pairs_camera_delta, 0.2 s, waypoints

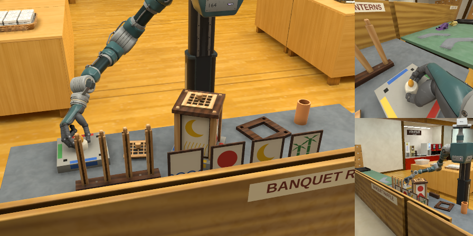R -345 86 1311, 41 91 1, -74 34 -58, 35, tips 16 21 125, 24 70 126, 6 71 125, -10 43 56, -22 42 50. Base. Camera 800, 0 -86 -51

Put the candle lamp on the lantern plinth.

position x=+1 y=+1 z=+1 rotation rx=+0.2 ry=+0.0 rz=-0.1 grip=+2 thumb thumb_x=+0 thumb_y=+0 thumb_z=+0 index index_x=+0 index_y=+1 index_z=+0 middle middle_x=+0 middle_y=+1 middle_z=+0 ring ring_x=+0 ring_y=+0 ring_z=+0 little little_x=+0 little_y=+0 little_z=+0 | base forward=+0 left=+0 turn_left=+0.0
